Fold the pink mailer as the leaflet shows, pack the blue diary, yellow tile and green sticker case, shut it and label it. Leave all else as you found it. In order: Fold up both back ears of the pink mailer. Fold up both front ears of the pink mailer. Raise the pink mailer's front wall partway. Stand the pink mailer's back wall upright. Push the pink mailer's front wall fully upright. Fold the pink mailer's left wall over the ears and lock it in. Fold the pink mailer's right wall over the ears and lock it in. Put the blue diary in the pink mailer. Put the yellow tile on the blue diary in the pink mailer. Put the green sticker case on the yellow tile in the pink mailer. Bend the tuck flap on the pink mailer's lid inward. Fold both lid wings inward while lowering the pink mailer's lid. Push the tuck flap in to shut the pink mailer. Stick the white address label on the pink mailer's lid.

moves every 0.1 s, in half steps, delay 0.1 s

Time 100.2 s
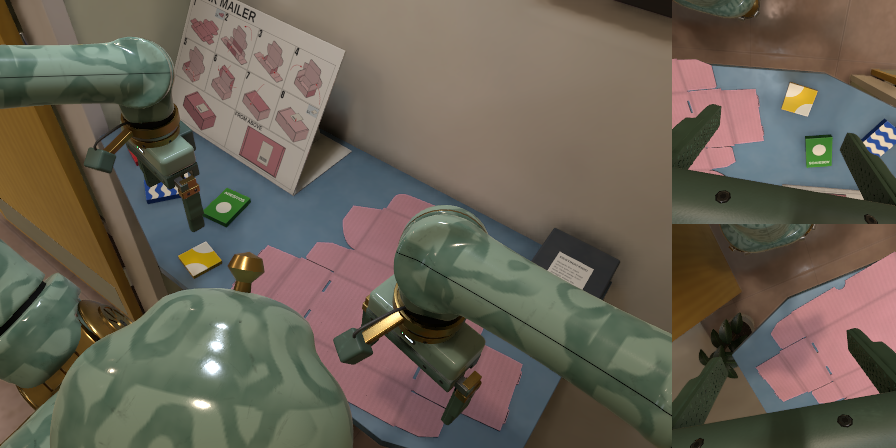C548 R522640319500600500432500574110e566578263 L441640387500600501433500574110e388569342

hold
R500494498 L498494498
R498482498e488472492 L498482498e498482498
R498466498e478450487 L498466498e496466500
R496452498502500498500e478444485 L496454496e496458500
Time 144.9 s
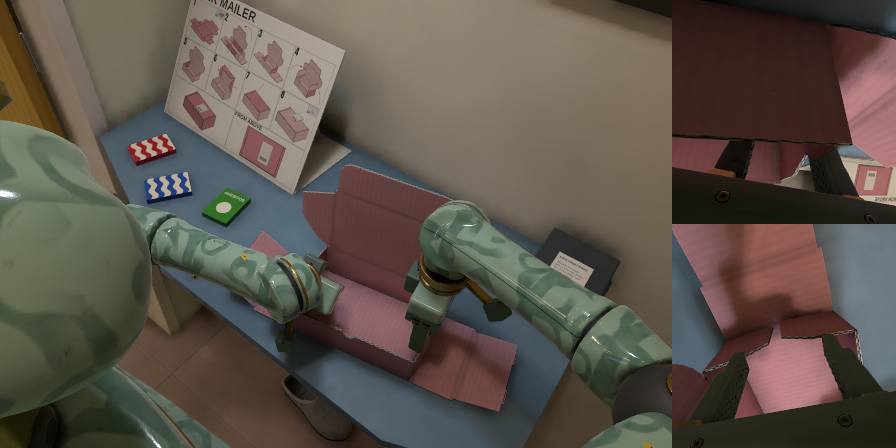C548 R538676355500600499450499414068e569605292 L494681385517576562411484544043e418640377

L443444516474498505482
L427470530468498507500
L419490539466498507487
L415502543466496507500
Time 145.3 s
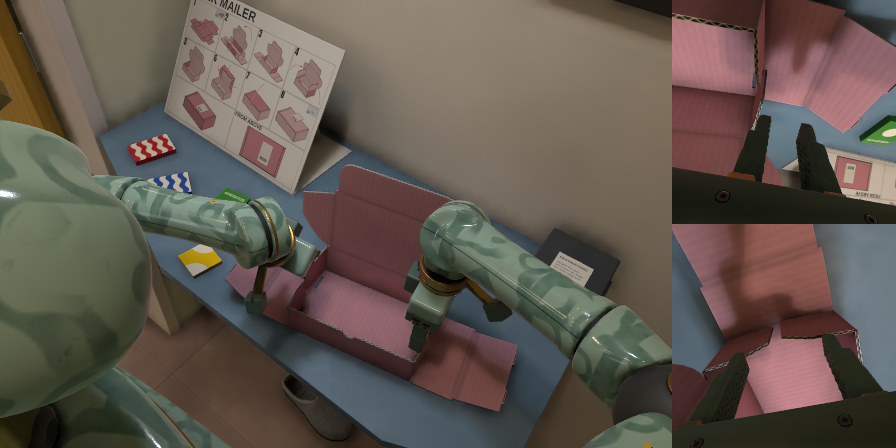C548 R538676355500600500450499414068e569605292 L482668387514587548411490545025e407633383

L413508543466496507488
L415518543466498507500
L425530540470498507500
L461552527482498503500
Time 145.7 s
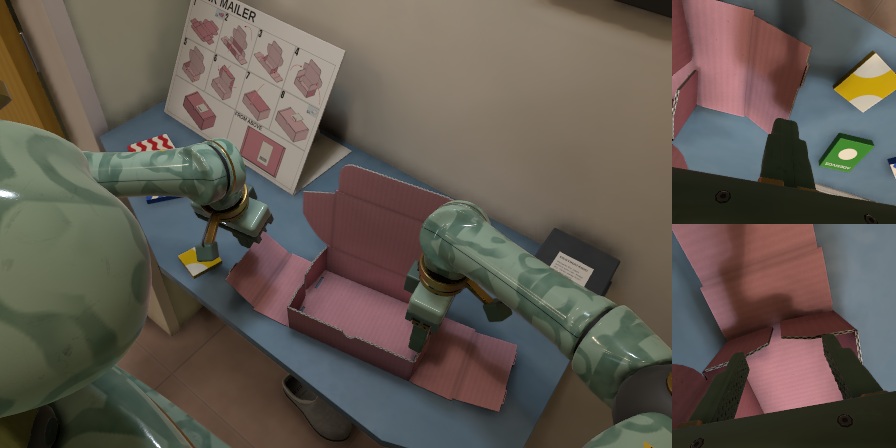C548 R538676355500600500450499414068e569605292 L463670396510597524411498545000e386628382

L504564512
L534532495
L551490480
L561460472502500496500
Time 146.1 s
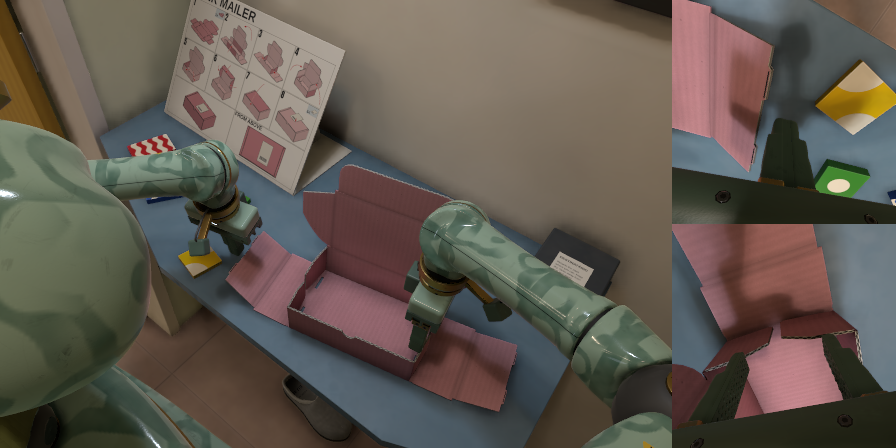C548 R538676355500600499450499414068e569605292 L461680399508598515410500545000e385632380

L565448468504500490514
L565452470511498482500
L559460474517498475526
L549474480521498471500e506526490
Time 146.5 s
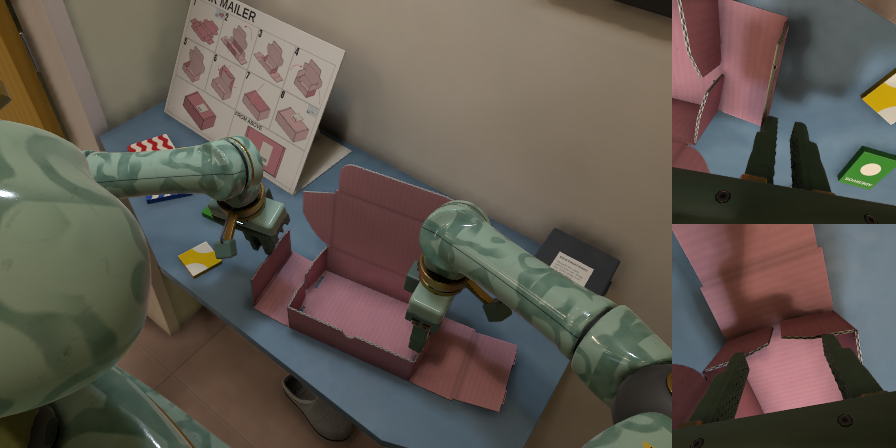C548 R538676355500600499450499414068e569605292 L474670393515597520410505544014e394630383

L541488485521496471521
L532500489519494469500
L528510493517494467505
L526522493515494466500
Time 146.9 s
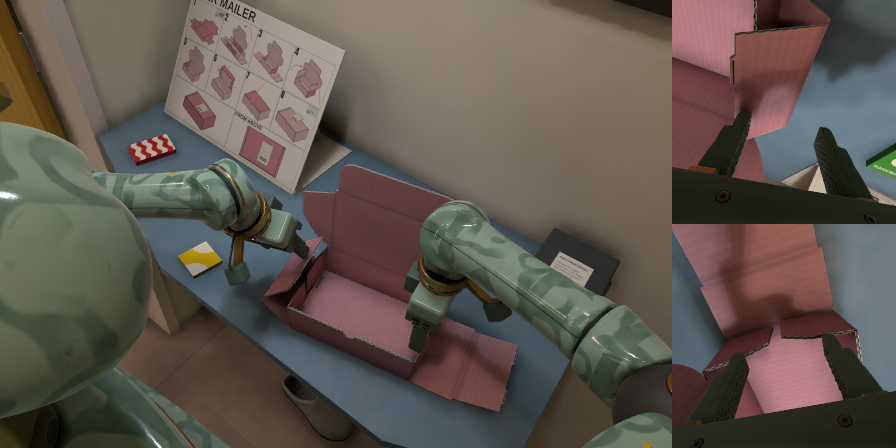C548 R538676355500600500450499414068e569605292 L483667389535586536412518543058e394636380

L530528489513494468495
L530528489505496478500
L528528489498500490494
L526524491502500502500
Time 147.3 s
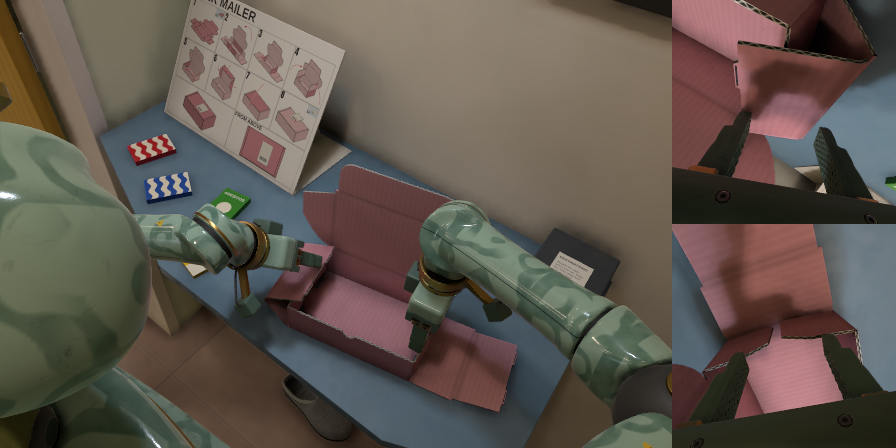C548 R538676355500600499450500414068e569605292 L489672387551573545416534541058e391646374

L530526489504502512497
L532530489505502520500
L530534489505502526500
L524542491505502528500
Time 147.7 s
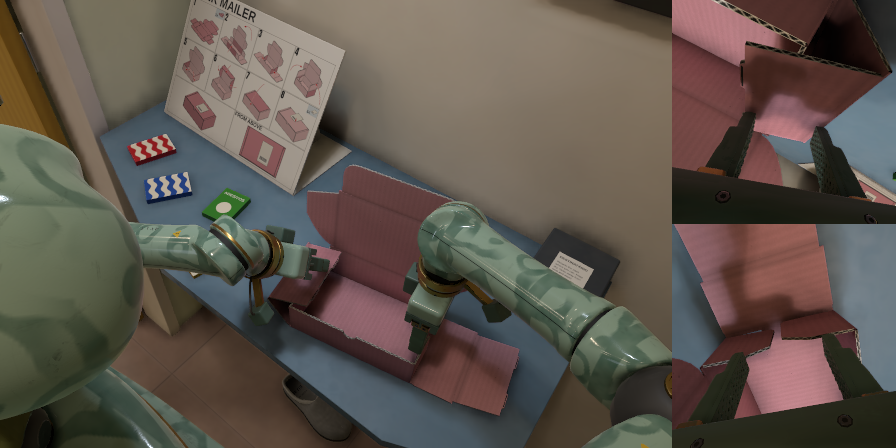C548 R538676355501600499450500413068e569605292 L493672387543574552412521543050e402648373

L520550493505502530496
L518560495505502532500
L514574496505502532497
R506504506500500500500 L506504506498500500500
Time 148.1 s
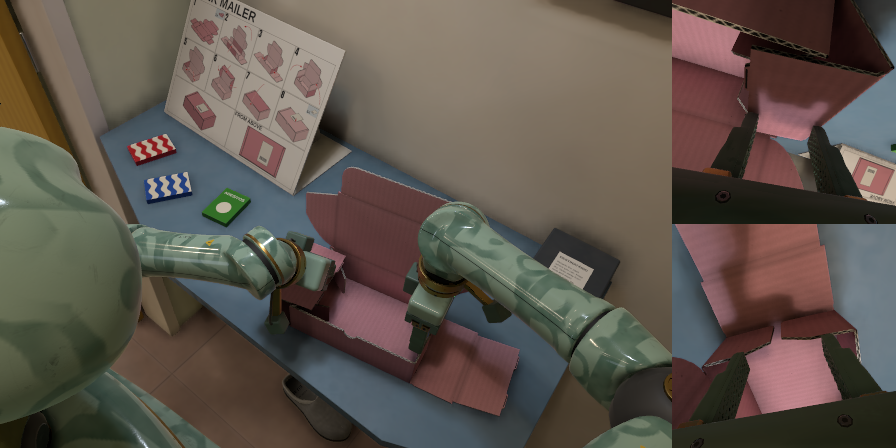C548 R538676355501600500450500413067e569605293 L495672386530574560410502543046e411649372

hold
L504506510496500498503
R500508496
R500508496
